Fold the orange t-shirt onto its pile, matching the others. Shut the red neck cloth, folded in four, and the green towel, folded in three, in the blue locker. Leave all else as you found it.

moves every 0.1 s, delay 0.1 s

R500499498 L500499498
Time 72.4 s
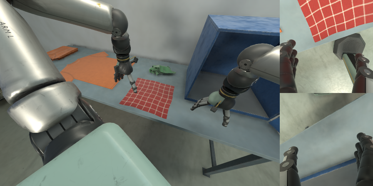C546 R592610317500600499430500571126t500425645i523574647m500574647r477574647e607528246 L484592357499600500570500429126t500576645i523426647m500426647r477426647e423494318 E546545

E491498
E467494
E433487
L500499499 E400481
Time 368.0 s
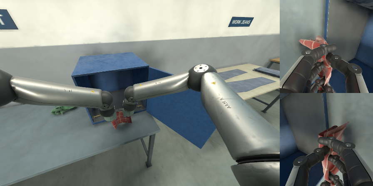C536 R477635379479579558527562426000t500499641i523492640m500515648r477501644e559542327 L450635369479579558473438574000t500507642i523513640m500490649r477501645e416532294 E488535

R489503514506499501500m500476490 L484503511506498502500e489518501
R491503511505499501500 L486502508505498502500e491515501
R494501508504499501500 L489501505
R498500505 L493500503502499501500
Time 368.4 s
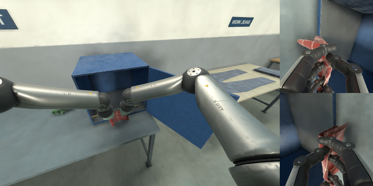C536 R473636383477575562527566430000t500499641i523492640m500515649r477501644e555545327 L446636372477575561473434570000t500507642i523513640m500490649r477501645e413537294 E488535

R501500502 L496499501502499501500
L497499499
hold
hold
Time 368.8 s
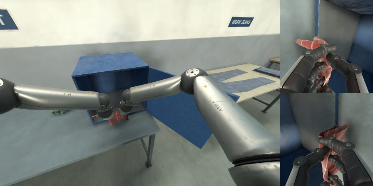C536 R472636383476575562527567431000t500499641i523492640m500515649r477501644e554545327 L445636373476574563473433569000t500507642i523513640m500490649r477501645e412537294 E488535

hold
R503499500
Re501503500 Le499503499
R503498500e502505499 L498498498e499505498
Re503507499 Le498506497
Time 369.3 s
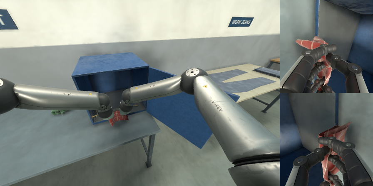C536 R472635383476575562527567431000t500499641i523492640m500515649r477501644e555545327 L445635373476574563473433569000t500507642i523513640m500490649r477501645e412537294 E488535

Re503507499 Le498507496
Re502508498 Le498508496
Re503509498 Le498509495
Re503509498 Le498509495
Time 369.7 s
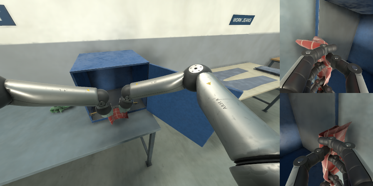C536 R472628383476574562527567431000t500499641i523492640m500515649r477501644e556540326 L445628373476574563473433569000t500507642i523513640m500490649r477501645e411532292 E488535

Re503510498 Le498510495
Re503510497 Le498510495
Re503510497 Le498510495
Re503510497 Le498510495
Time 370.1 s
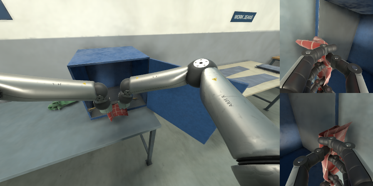C536 R472618383476574562527567431000t500499641i523492640m500515649r477501644e557534325 L445618373476574563473433569000t500507642i523513640m500490649r477501645e411526290 E488535

Re502510497 Le498510495
Re502509497 Le499510495
Re502508498 Le499508496
R503499500e502508499 L498499498e499507497
